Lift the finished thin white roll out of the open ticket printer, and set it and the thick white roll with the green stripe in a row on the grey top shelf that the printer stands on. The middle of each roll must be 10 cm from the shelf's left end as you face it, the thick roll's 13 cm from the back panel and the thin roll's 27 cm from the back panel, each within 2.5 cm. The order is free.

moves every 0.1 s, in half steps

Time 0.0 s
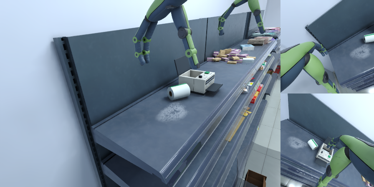C524 R597518414500600500426500568118t515472641i523610644m506610644e706491379 L514523340500600500574500432118t515527641i523390644m506390644e584491247

R502498499 L502498499m500501500
L505502505t500495502i500506500m500506500
L508508517500502500500t500489502i500512500m500512500
L516520540500506500500t500495502i500503501m500501500
L524532565500510500500t500486504i500509501m500505500
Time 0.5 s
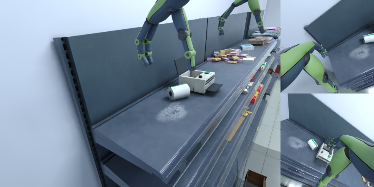C524 R597518414500600500426500568118t515472641i523610644m506610644e706491379 L515524344500600500573500431106t515519643i523398644m506398644e583491248

L532542588500514500500t500497500i500503500
L536550601500516500500t500493501i500505500
L539554608502516501500t500506497i500499499
L539554608502516501500t500502499i500501499m500502500
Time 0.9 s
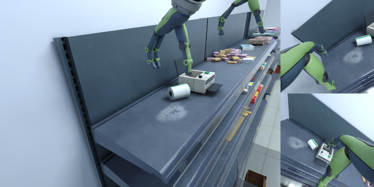C524 R597518414500600500426500568118t515472641i523610644m506610644e706491379 L520533361500600499566499425097t515514644i523403644m506401644e578491257

L539554608502516501500t500491502i500508500m500505500
L541554609500516500500t500501499i500499500m500499500
L538554610500516500500m500498500
L538554610502516501500t500506498
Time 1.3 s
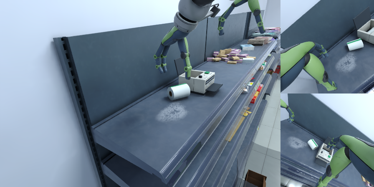C524 R597518414500600500426500568118t515472641i523610644m506610644e706491379 L526543381500600499558499419099t515516645i523403644m506402644e573493270

L539554608502516501500
L539554608502518501500
L539554608502518501500
L538554610502516501500
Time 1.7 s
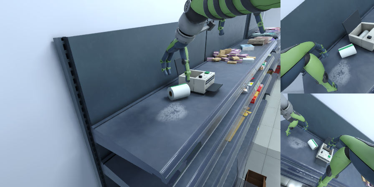C524 R597518414500600500426500568118t515472641i523610644m506610644e707491379 L533553402500600500549500413099t515516643i523402644m506402644e568497286

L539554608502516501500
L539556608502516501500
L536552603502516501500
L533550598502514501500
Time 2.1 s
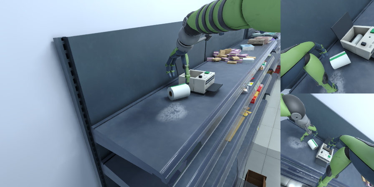C524 R597518414500600500426500568118t515472641i523610644m506610644e707491379 L539564422500600500540500408100t515516643i523402644m506402644e565504304

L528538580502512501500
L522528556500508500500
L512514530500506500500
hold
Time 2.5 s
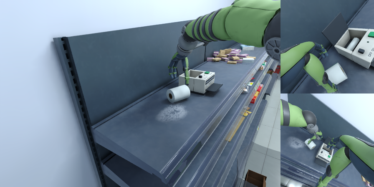C524 R597518414500600500426500568118t515472641i523610644m506610644e707491379 L543569434500600500535500406100t515516643i523402644m506402644e565511315

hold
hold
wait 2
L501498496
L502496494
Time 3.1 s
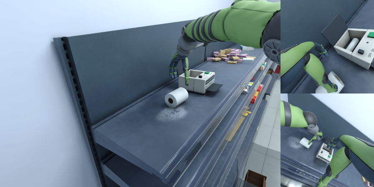C524 R597518414500600500426500568118t515472641i523610644m506610644e707491379 L543570435500600500534500406100t515516643i523402644m506402644e565511316

hold
hold
hold
L498498493500496500500
L495498486502490501500
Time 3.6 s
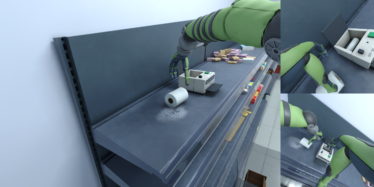C524 R597518414500600500426500568118t515472641i523610644m506610644e707491379 L543570434500600500535500406100t515516643i523402644m506402644e565511315

L491498473502480501500
L486498461500472500500
L480498451500466500500
L479502447500462500500
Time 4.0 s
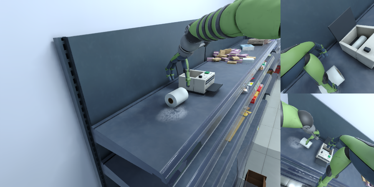C524 R597518414500600500426500568118t515472641i523610644m506610644e707491379 L540570427500600500551500414100t515516643i523402644m506402644e568506311

L479508447500462500500
L482520453500464500500
L486548467500476500500
L495572482499488502500
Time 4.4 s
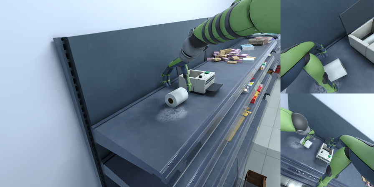C524 R597518414500600500426500568118t515472641i523610644m506610644e707491379 L537575420500600501567500426100t515516643i523402644m506402644e572502307

L498580491
L501570498t500498500i500503500m500503500
L501552498t500496503i500508500m500508500
L501536498t500489501i500512500m500512500
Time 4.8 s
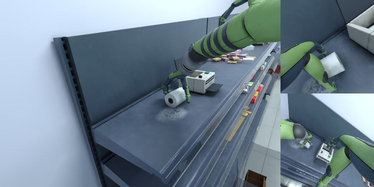C524 R597518414500600500426500568118t515472641i523610644m506610644e707491379 L537587420500600500567500426095t515515644i523406644m506405644e572503309

L503520497t500491500i500512500m500512500
Lt500491499i500510500m500511500
L501500496t500497500i500500499m500505500
Lt500495498i500497500m500504500
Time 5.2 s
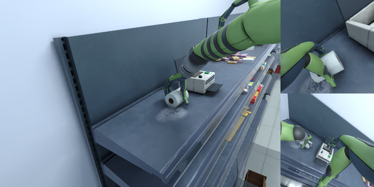C524 R597518414500600500426500568118t515472641i523610644m506610644e707491379 L537590420500600500567501426080t515510644i523414644m506415644e572504310

Lt500500501i500505500m500503499
Lt500494505i499513499m500508498
L501498498t500486505i499517498m500510498
Lt500484503i499512498
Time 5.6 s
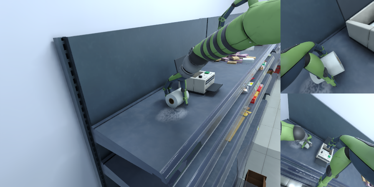C524 R597518414500600500426500568118t515472641i523610644m506610644e707491379 L537590420500600500567500426071t515507647i523421644m506420644e572504310

Li499510498m500506499
Lt501485501i499511498
hold
L501490498
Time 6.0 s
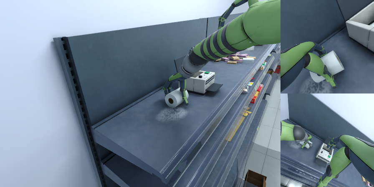C524 R597518414500600500426500568118t515472641i523610644m506610644e707491379 L537590420500600500567500426077t515509645i523418644m506417644e572504310

L501480498
L490464491
L472448480500498500500
L447448465
